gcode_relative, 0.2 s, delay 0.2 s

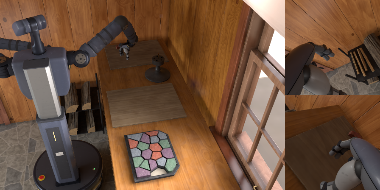R 462 -543 896, 0 0 -100, 91 42 0, 62, tips 15 8 124, 24 85 126, 6 86 126, -10 40 66, -21 39 60. L 412 84 945, 0 0 -100, -99 -15 0, 85, tips 15 3 125, 24 -97 125, 6 -97 126, -10 -40 66, -21 -39 59. Base. Camera -1479 -296 2143, 75 -15 -64, -20 -98 0

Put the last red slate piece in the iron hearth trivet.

T1 G91 G1 X0.0 Y0.0 Z0.0 A0.0 B0.0 C0.0 S62.6
T2 G91 G1 X0.0 Y0.0 Z0.0 A0.0 B0.0 C0.0 S85.3
M100 (base) 42.1 0.0 0.0
